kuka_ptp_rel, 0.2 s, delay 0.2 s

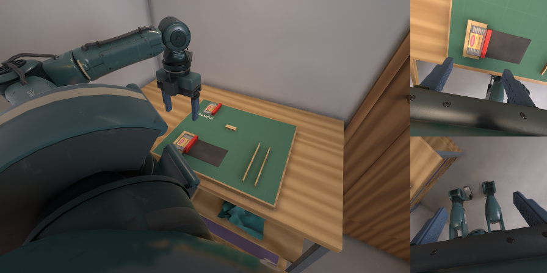R joints 108 36 -84 120 -69 96 -94, 338 -98 261, 0 0 -100, 0 -100 0, 110. L joints 106 109 -96 118 90 -101 39, 263 503 166, 0 0 -100, 50 -87 0, 81. Torso joints 369. Base. Head 58 43. Camera 73 70 502, 39 62 -68, 85 -53 0

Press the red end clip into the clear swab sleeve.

; hold
